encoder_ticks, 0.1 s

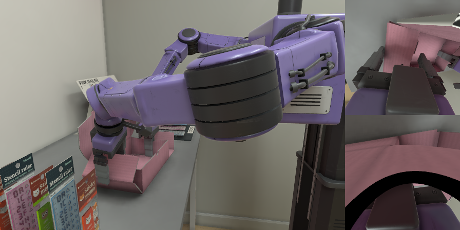R joints 106 17 46 95 -59 -59 88, 472 -77 15, 0 0 -100, -9 -100 0, 6. L joints 73 57 94 105 -73 -73 62, 513 177 81, 15 -34 -93, -10 -94 33, 94. Torso joints 757. Base. Camera 267 735 358, 14 -96 -23, -99 -14 -1
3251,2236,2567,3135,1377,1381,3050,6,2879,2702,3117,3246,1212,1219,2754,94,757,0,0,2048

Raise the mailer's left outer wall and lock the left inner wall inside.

3235,2233,2564,3121,1370,1389,3042,0,2831,2747,3157,3283,1196,1388,2692,86,756,0,0,2048
